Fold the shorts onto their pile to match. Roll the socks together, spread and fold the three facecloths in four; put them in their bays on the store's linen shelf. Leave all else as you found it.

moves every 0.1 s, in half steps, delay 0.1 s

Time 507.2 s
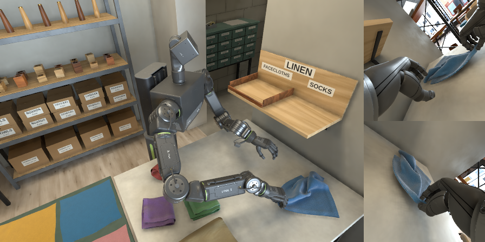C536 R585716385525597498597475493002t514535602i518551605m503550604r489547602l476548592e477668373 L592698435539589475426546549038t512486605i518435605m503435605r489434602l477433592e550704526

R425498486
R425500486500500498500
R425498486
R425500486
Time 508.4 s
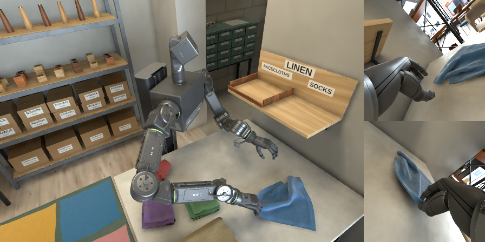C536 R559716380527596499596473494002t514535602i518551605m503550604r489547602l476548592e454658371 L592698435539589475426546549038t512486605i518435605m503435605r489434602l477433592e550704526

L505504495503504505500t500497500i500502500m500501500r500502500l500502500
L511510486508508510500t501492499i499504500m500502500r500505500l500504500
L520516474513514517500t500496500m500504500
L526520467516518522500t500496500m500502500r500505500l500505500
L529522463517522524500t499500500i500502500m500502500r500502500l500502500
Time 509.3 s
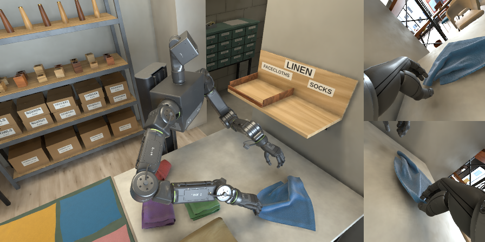C536 R559716380527596499596473494002t514535602i518551605m503550604r489547602l476548592e454658371 L597704427520597483429526565027t512480604i517441605m503440605r489442602l476441592e560697519

Lt501494499i500504499m500502499
Lt501500500i500501500m500501500
Lt500495499i500503499m500502500
Lt500502501i500499501
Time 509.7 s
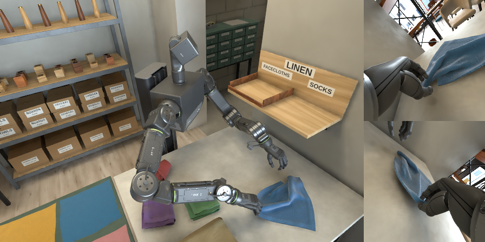C536 R559716380527596499596473494002t514535602i518551605m503550604r489547602l476548592e454658371 L598705425515598486430521568019t513476604i517445605m503442605r489442602l476441592e563694517

Lt500498500i500501500m501500500
L500498502t500503500i500499500m500501500e487508493
Lt500502500e460522479
Le432532463
Le414536453
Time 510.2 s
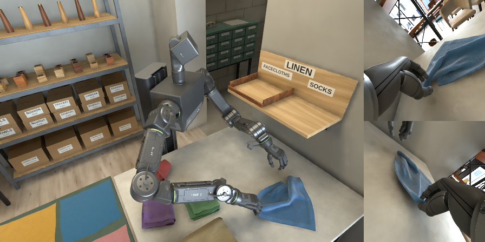C536 R559716380527596499596473494002t514535602i518551605m503550604r489547602l476548592e454658371 L598705425515598485430521568021t513478604i517444605m503444605r489442602l476441592e558697515

Le411530450
hold
Le462508477
hold
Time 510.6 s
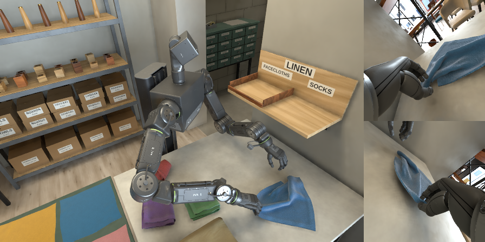C536 R559716379527596499596473494002t514535602i518551605m503550604r489547602l476548592e454658371 L598705425514598485430521568022t513478604i517444605m503444605r489442602l476441592e547700509

hold
hold
hold
L504508493505504503500i500499500r500502500l500501500e519490496
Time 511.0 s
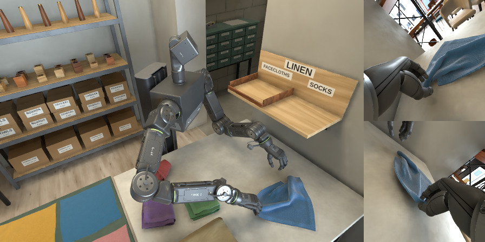C536 R559716380527596499596473494002t514535602i518551605m503550604r489547602l476548592e454658371 L598705425515598485430521568022t513478604i517444605m503444605r489442602l476441592e546701508

L509518486511506505500t500495499i500502500m500501500r500504500l500503500e540478494
L518530473519508508500t500499500i500501500m500502500r500502500e558464486
L523536468522508511500i501500500m501500500r500504500l500504500e565452475
L527540463526508514500t500496500i500502500m500501500e565442465
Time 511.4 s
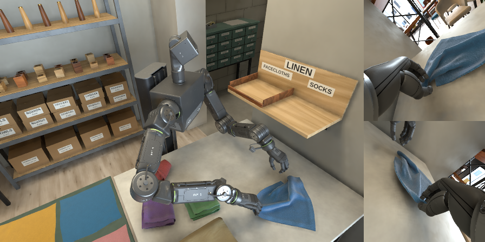C536 R559716380527596499596473494002t514535602i518551605m503550604r489547602l476548592e454658371 L600709421511599493432512572019t513476604i517445605m503445605r489446602l476444592e554696506

L527542463526510514500t500497500i500504500m500504500r500503500l501503500e558436459
L523536470522508513500e547442461
L517526477516506510500t500501500i500499500m500499500l500501500e534452466
L511514488511504506500t500495499i500502500m500500499
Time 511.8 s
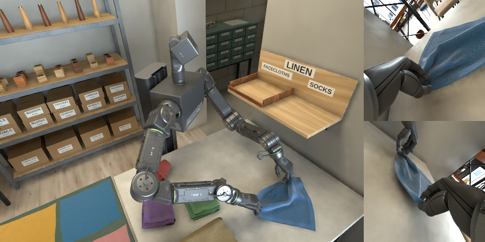C536 R559716379527596499596473494002t514535602i518551605m503550604r489547602l476548592e454658371 L604716416503600506435497576013t513473604i517448605m503448605r489449602l477447592e562687500

Lt500500501i500500501m500499500
Lt500497500i500502500m500502500
Lt501493498i500505499m500504500
Lt500501500i500501499m500500501
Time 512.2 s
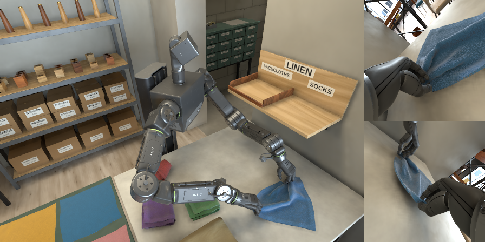C536 R559716380527596499596473494002t514535602i518551605m503550604r489547602l476548592e454658371 L605717415502600509436494576008t513470604i517450605m503449605r489449602l477447592e563685499

Lt500497499i500503499m500499500
Lt499504501i500498500m500500501
L497498503498500500500t499504501i500497501m500499500r500498500l500498500
L494498509
L488498516497500497500t500505501i500496501m500497500r500497500l500496500e505510522
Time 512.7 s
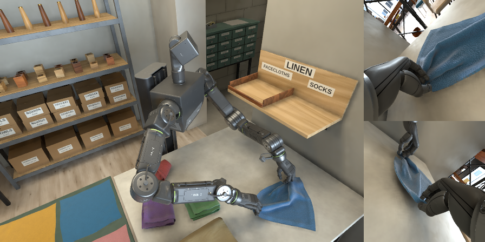C536 R559716379527596499596473494002t514535602i518551605m503550604r489547602l476548592e454658371 L605716415502600508436495577012t512472604i517448605m503448605r489447602l477446592e563685499

L483500523495500497500t500505500i500496500m500497500r500497500l500496500e509516535
L479500528493502496500t500503500i500498500m500498500l500498500e509520545
L477500530491502496500t500505500i500495500m500495500r500495500l500495500e508520547
L478500528491502496500t500502500i500498500m500498500r500498500l500498500e507518544
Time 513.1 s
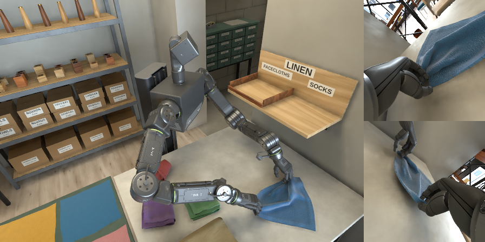C536 R559716380527596499596473494002t514535602i518551605m503550604r489547602l476548592e454658371 L602717418504600506436498577019t512476604i517445605m503445605r489444602l477443592e564688504

L478502526493502494500t500506500i500493500m500494500r500494500l500494500e507514542
L480502524493502496500t500502500i500498500m500498500r500498500l500499500e508512539
L483502521493502496500t500507500i500494500m500494500r500494500l500494500e510508537
L486504519491502496500t500502500i500499500m500498500r500498500l500498500e509506535
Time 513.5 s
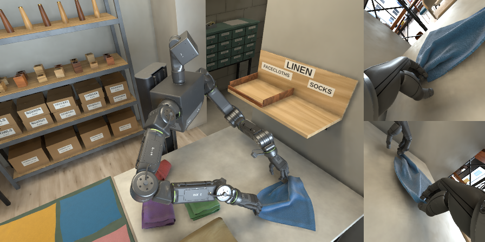C536 R559716380527596499596473494002t514535602i518551605m503550604r489547602l476548592e454658371 L599717422507600500437504578030t512482604i517439606m503439605r489439602l476438592e565691513

L489504514491502496500t500507500i500494500m500494500r500494500l500493500e510502531
L491504512491502494500t500502500i500498500m500499500r500499500l500499500e510500527
L494506509t500507500i500493500m500494500r500494500l501495500e512498521
L497510505495500497500t500502500i500498500m500498500r500498500l501499500e511496515
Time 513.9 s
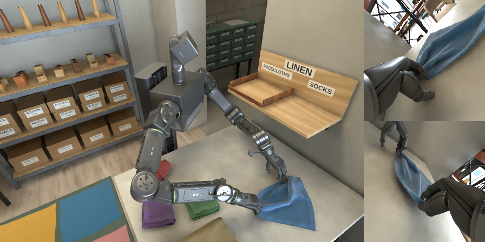C536 R559716380527596499596473494002t514535602i518551605m503550604r489547602l476548592e454658371 L597718424510599496438509578038t512486604i518435606m503435605r489435602l476433592e566691517

L499512504t500506500i500494500m500493500r500493500l500493500
L500512502t501510500i500490500m500490500r500490500l500493499
Lt501514500i500487500m500486500r500486500l500491497
Ll500492497
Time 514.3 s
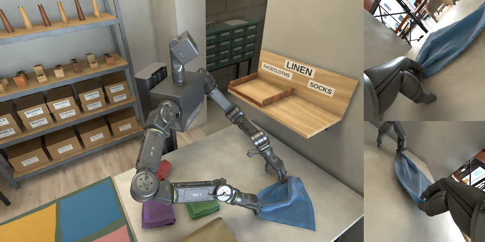C536 R559716380527596499596473494002t514535602i518551605m503550604r489547602l476548592e454658371 L597720424511599494438511578056t513495605i518426606m503426606r489425603l477425592e567691519

Lt500506500l500494498
Ll499495498
hold
hold
Le485510493
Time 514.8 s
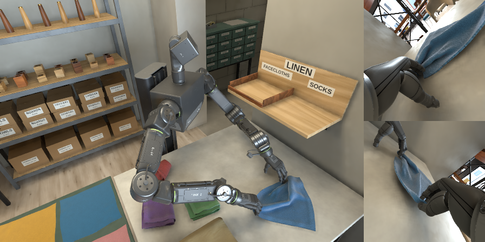C536 R559716380527596499596473494002t514535602i518551605m503550604r489547602l476548592e454658371 L597720424511599494438511578072t513503605i518419606m503418606r489418603l477418589e567691519

Le459528483
Le431544470
Le412548460
Le402544452
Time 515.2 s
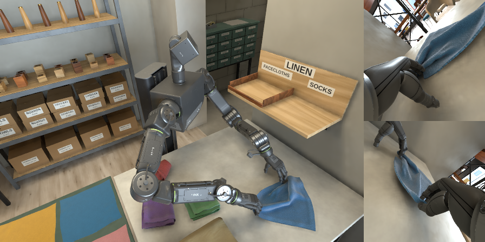C536 R559716380527596499596473494002t514535602i518551605m503550604r489547602l476548592e454658371 L597720424510599494438511578072t513503605i518419606m503418606r489418603l476418589e559697515

Le397536445
Le415524451
hold
hold
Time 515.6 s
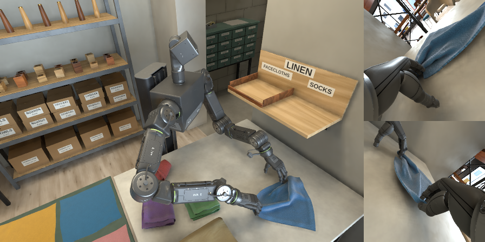C536 R559716379527596499596473494002t514535602i518551605m503550604r489547602l476548592e454658371 L597720424510599494438511578072t513503605i518419606m503418606r489418602l476418589e545701508

R500498502
hold
hold
L500504502
L499510504e511498506
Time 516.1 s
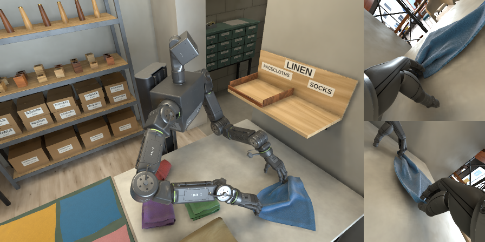C536 R559716379527596499596473494002t514535602i518551605m503550604r489547602l476548592e454658371 L597720424511599494438511578072t513503605i518419606m503418606r489418602l476418589e544701508

L501514504502502500500e516498512
L501514504e522496513
L504508501e523494509
L505502497e523492505
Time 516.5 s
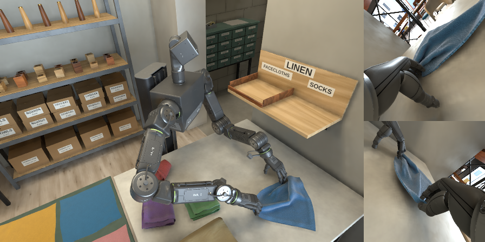C536 R559716379527596499596473494002t514535602i518551605m503550604r489547602l476548592e454658371 L598723424510599495438510578072t513503605i518419606m503418606r489418602l476418589e547701510

L508500492e525488499
L507500485e526486495
L510498484e526484493
L507500487e524486495
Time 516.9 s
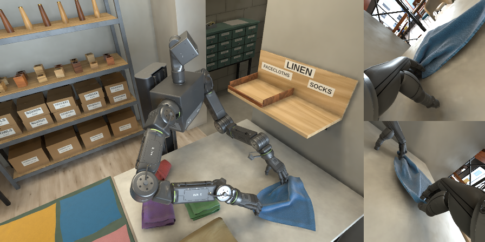C536 R559716379527596499596473494002t514535602i518551605m503550604r489547602l476548592e454658371 L599723422510599495438510578073t512504604i518419606m503418606r489418602l476418589e551699509

L506498493t500499500
hold
L500498500
Lt500499500
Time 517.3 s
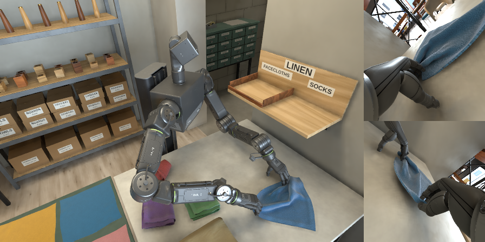C536 R559716379527596499596473494002t514535602i518551605m503550604r489547602l476548592e454658370 L600723421510599495438510578072t513503604i518419606m503418606r489418602l476418589e553698509

Lt500499500
hold
L502498502
R503498503498502500500 L503498503 B498498501
R507500504 L510498502 B496495502
R511498505 L514498503500502498500 B494493504
R513498505500502500500 L518498502 B492491505
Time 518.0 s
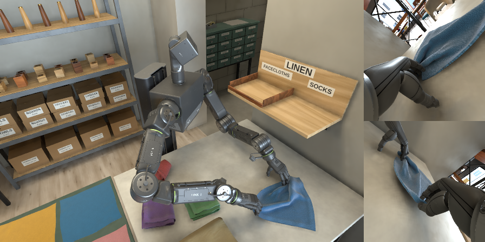C536 R559716379527596498596473494002t514535602i518551605m503550604r489547602l476548592e454658370 L600723421510599495438510578071t513503604i518419606m503418606r489418602l476418589e552698509

R519498506500502500500 L524500503500502500500 B491490505
R523498509500504500500 L526500504500502500500 B490489505
R523498507 L526498504498504500500 B491489506
R523498509 L526498504 B491489506
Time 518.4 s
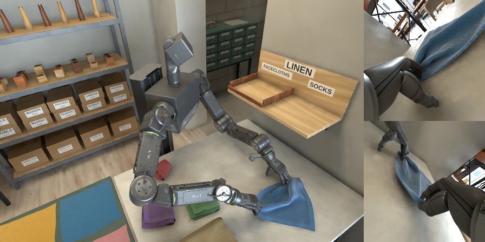C536 R559716379527596498596473494002t514535602i518551605m503550604r489547602l476548592e453661368 L599723421511599496438510578071t512503604i518419606m503418606r489418602l476418589e548696507

R521498507500502500500 L524498503 B492490505
R519500506500502500500 L522500503500502500500 B492491504
R515498507 L518498504 B494493503
B497496502
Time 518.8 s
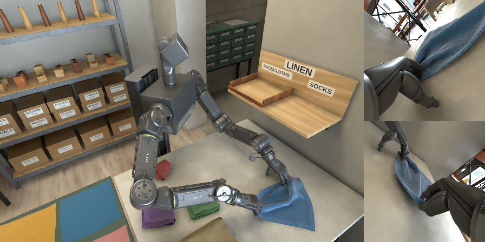C536 R559716379527596499596473494002t514535602i518551605m503550604r489547602l476548592e453663366 L599723420511599495438510578072t512503604i518419606m503418606r489418602l476418589e545695506

L507500504
hold
hold
hold
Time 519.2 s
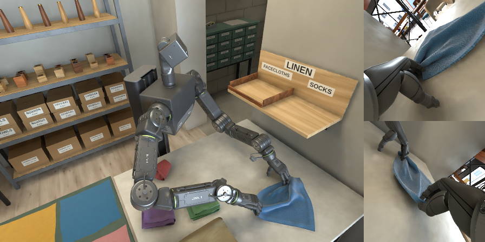C536 R559716379527596498596473494002t514535602i518551605m503550604r489547602l476548592e453663366 L600723421511599495438510578072t513503604i518419606m503418606r489418602l476418589e546694506

L498498502
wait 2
L500498500
L503498497e511492498
L504498493e515486497
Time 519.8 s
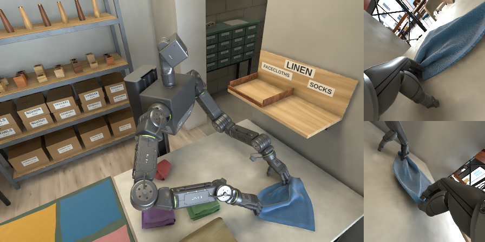C536 R559716379527596498596473494002t514535602i518551605m503550604r489547602l476548592e453663366 L600723420511599495438510578072t513503604i518419606m503418606r489418602l476418589e546694506

L506498489e519484496
L506498489e516484493
L506498491
hold
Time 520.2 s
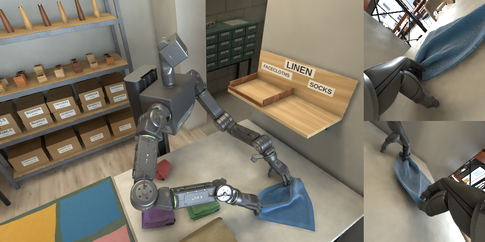C536 R559716379527596498596473494002t514535602i518551605m503550604r489547602l476548592e453663366 L601723418511599495438510578072t513503604i518419606m503418606r489418602l476418589e548692505

L500498498
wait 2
L500498502
hold
L500498500500502502500
L500496500503504507500
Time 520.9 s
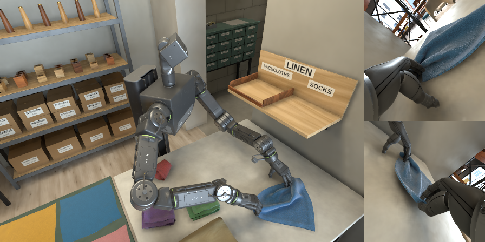C536 R559716379527596498596473494002t514535602i518551605m503550604r489547602l476548592e453663366 L602723418511599495438510578072t513503604i518419606m503418606r489418602l476418589e549691505

L500496498506504511500
L502494498507506514500e522472484
L500494498506504511500
hold
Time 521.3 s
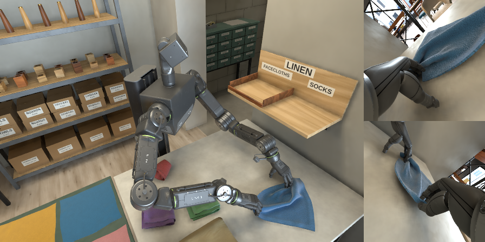C536 R559716379527596498596473494002t514535602i518551605m503550604r489547602l476548592e453663366 L602722417504600498440504580072t513503604i518419606m503418606r489418602l476418589e551688503

L500496502
hold
hold
hold
hold
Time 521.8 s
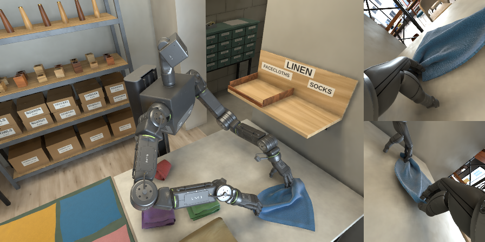C536 R559716379527596498596473494002t514535602i518551605m503550604r489547602l476548592e453663366 L602722417503600499440502580072t513503604i518419606m503418606r489418602l476418589e552687502

L500500502
L500502502
L500504502
L498506502
hold
L498506502
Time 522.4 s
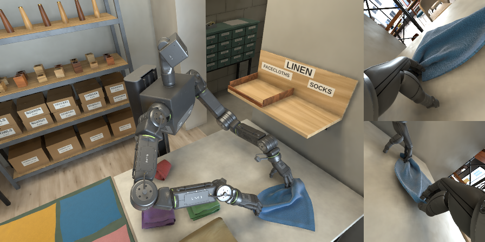C536 R559716379527596498596473494002t514535602i518551605m503550604r489547602l476548592e453663366 L602723417503600499440503580072t513503604i518419606m503418606r489418602l476418589e551688502

Li500499500
L500502502
hold
hold
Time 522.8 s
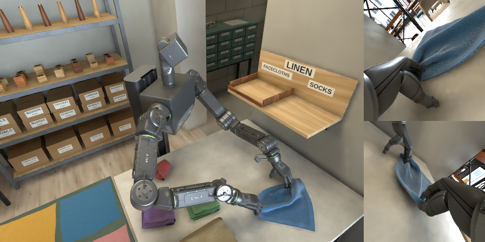C536 R559716379527596498596473494002t514535602i518551605m503550604r489547602l476548592e453663366 L602723417503600499440503580072t513503604i517419606m503418605r489418602l476418589e551688502

Lt500497500i500502500m500503500r500502500l500502501
L499502504t500495501i500501500m500501500r500505500l500504502
Lt500491501i500503500m500502500r500505500
Lt500497500i500504500m500505500
L499502504498500500500t500498499r500504500l500503501
Lt500499499i500504500m500505500
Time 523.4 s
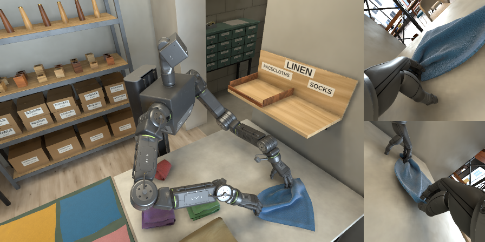C536 R559716379527596498596473494002t514535602i518551605m503550604r489547602l476548592e453663366 L602723417503600499440503580063t513496605i517421605m503421605r489423602l476422591e551688502

Lt500497500i500504500m500505500r500504500l500504501
L497502505498500500500t500496500i500504500m500505500r500504500
Lt500495500i500505500m500505500r500504500l500505500
Lt500496500i500505500m500505500r500505500
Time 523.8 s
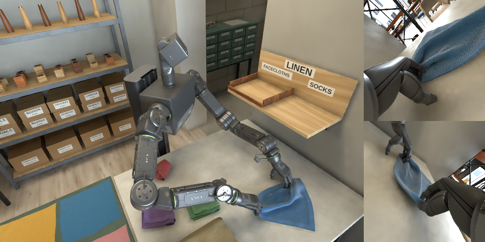C536 R559716379527596498596473494002t514535602i518551605m503550604r489547602l476548592e453663366 L602723417504600497440505580056t513493604i517425605m503425605r489428602l477427592e551689503

L499502504498500498500t500496500i500505500m500505500r500505500l500504500
Lt500495500i500505500m500505500r500505500l500503500
Li500505500m500505500r500505500l500505500
L499502504498500500500i500505500m500505500r500504500
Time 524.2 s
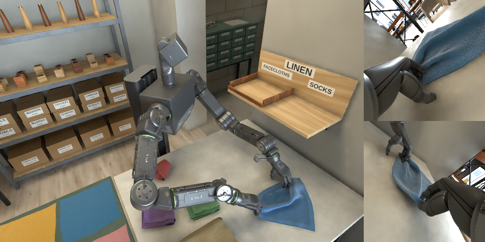C536 R559716379527596498596473494002t514535602i518551605m503550604r489547602l476548592e453663366 L601723417505600496441506580049t513491604i517429605m503430605r489433602l477431592e551689504

Lt500496500i500505500m500505500r500505500l500505500
L499502506498500500500t500495500i500505500m500505500
L499502504498500498500t500492500i500508500m500505500r500506500l500505500
Lt500490500i500505500m500505500
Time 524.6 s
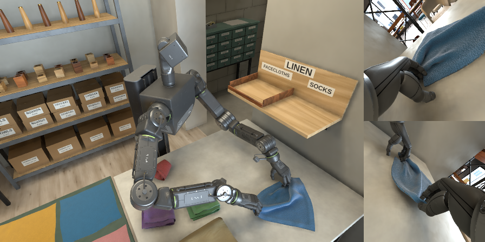C536 R559716379527596498596473494002t514535602i518551605m503550604r489547602l476548592e453663366 L601723417505600495441507580039t513487605i517435605m503436605r489439602l477438592e551689504

L499502504498500498500t500493500i500505500m500505500r500505500l500505500
Li500506500m500505500l500504500
L499502504496500499500t500495500m500505500r500505500l500505500
L499502504t500495500i500506500m500505500l500504500
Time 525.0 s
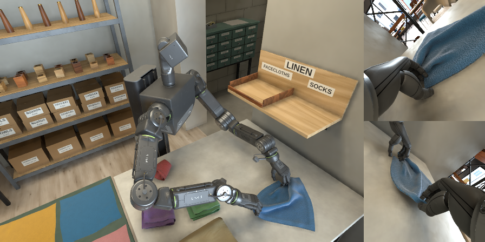C536 R559716379527596498596473494002t514535602i518551605m503550604r489547602l476548592e453663366 L601723417506600495441508580026t513480605i517441606m503442605r489445603l476443592e550690505

Lt500495500i500506500m500505500r500506500l500506500
L499504504498500500500t500495500i500507500m500505500
Lt500494500i500507500m500505500r500506500l501506500
Lt500494500i500508499m500505500r500506500l501506500
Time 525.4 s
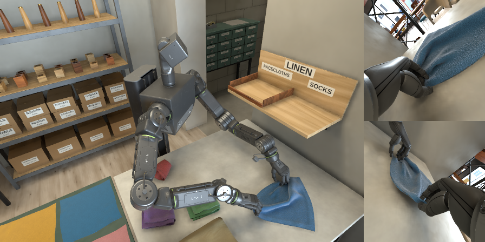C536 R559716379527596498596473494002t514535602i518551605m503550604r489547602l476548592e453663366 L601723417507600493441510580015t513475605i517447606m503447605r489451603l476449592e550690505

Lt500493500i500508499m500505500r500506499l500506500
Lt500493499i500508499m500505500r500506499l500506500
L499504506500500500500t500492499i500507499m500505500r500506500l500506500
Lt500491499i500502499m500505500
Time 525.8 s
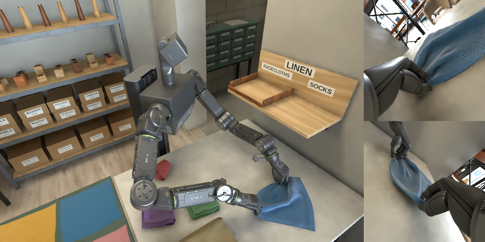C536 R559716379527596498596473494002t514535602i518551605m503550604r489547602l476548592e453663366 L601723417507599493441510580005t512471605i518454606m503453605r489459602l476457592e550690505

Lt500496499m500506500
L499506504m501506500
Lt501494498i500503499m501502499
Lt501488497i500505498m501502498
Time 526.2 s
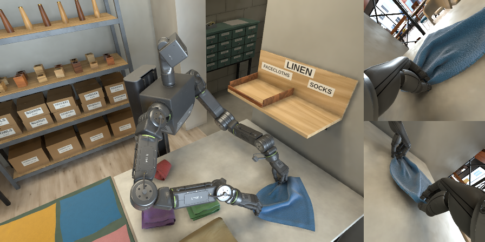C536 R559716379527596498596473494002t514535602i518551605m503550604r489547602l476548592e453663366 L601723418507599493441510580002t512470605i518454606m503457606r489462602l477460592e550691506

L497504503t501484495i499507498m500503498
Lt502482494i499508497m500504498
Li499509497
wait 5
L500506502
hold
hold
hold
L497494505497498497500
L496482509493496496500e506506520
